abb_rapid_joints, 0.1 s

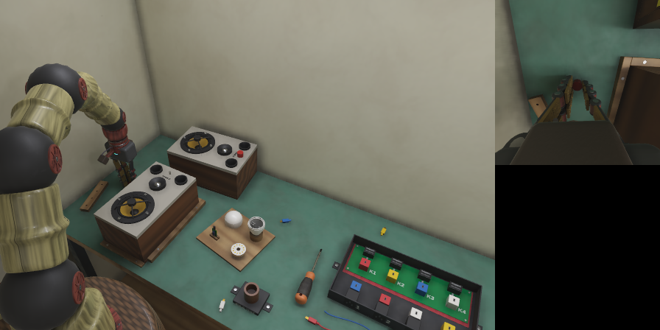R joints -44 31 47 58 0 43 32, 514 459 25, 0 0 -100, 21 -98 0, 20. Torso joints 272. Base. Camera -30 -477 954, 61 45 -65, 59 -81 0
MoveAbsJ [-43.5,31.3,47.4,57.6,-0.2,43.1,31.7], vmax, fine, tool0;
g_MoveTo 19.8;
Set_torso [272.1];
Set_base [0.0,0.0,0.0];

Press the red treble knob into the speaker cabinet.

g_MoveTo 8.9;
Set_base [0.0,-0.1,0.0];
